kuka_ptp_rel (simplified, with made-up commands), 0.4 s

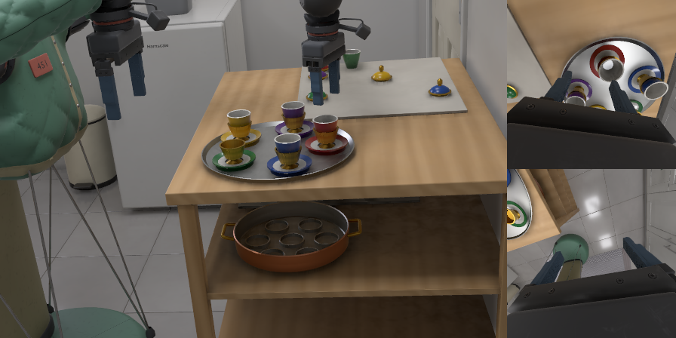R joints 106 82 -82 130 -73 107 -129, 513 -432 243, 0 0 -100, 0 -100 0, 110. L joints 111 21 -111 94 108 -76 47, 794 -33 114, 0 0 -100, -34 -94 0, 70. Torso joints 577. Base. Camera 972 -1501 594, -21 89 -40, 98 19 -9

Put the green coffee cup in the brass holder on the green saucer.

R: PTP_REL {A1 -0.10, A2 0.20, A3 -0.07, A4 -0.04, A5 -0.12, A6 -0.12, A7 -0.27}
L: PTP_REL {A1 1.26, A2 8.21, A3 -2.07, A4 4.01, A5 -1.18, A6 -0.08, A7 -4.35}
